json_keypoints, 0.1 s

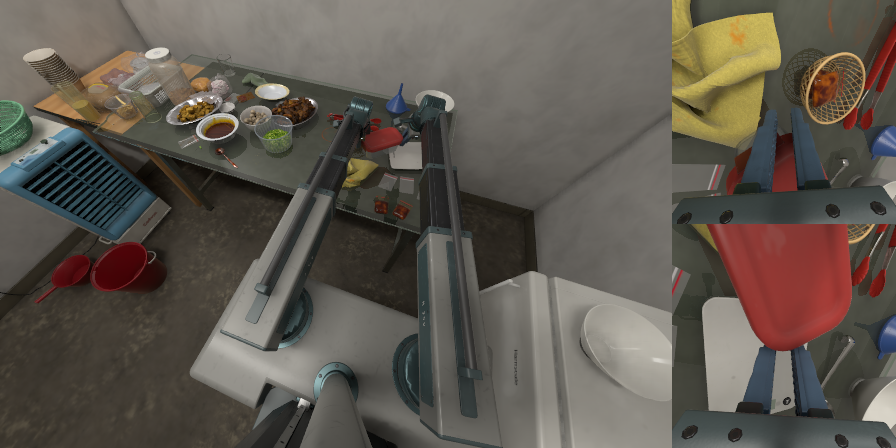R 852 30 99, 35 24 -91, 86 30 41, 15. L 774 203 98, 40 8 -91, 83 38 40, 15. Camera 24 23 760, 46 17 -87, 35 -94 0
{"right": {"points": [810.0, 1.9, 207.8, 837.0, 25.2, 91.9, 867.1, 35.7, 106.2]}, "left": {"points": [725.8, 193.4, 207.3, 788.7, 210.1, 105.0, 759.9, 196.8, 91.0]}}

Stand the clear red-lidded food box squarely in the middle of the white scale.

{"right": {"points": [814.8, -32.5, 207.7, 844.4, -12.4, 91.9, 875.0, -5.6, 106.0]}, "left": {"points": [760.4, 148.1, 207.6, 826.4, 154.6, 106.1, 796.7, 144.8, 91.9]}}
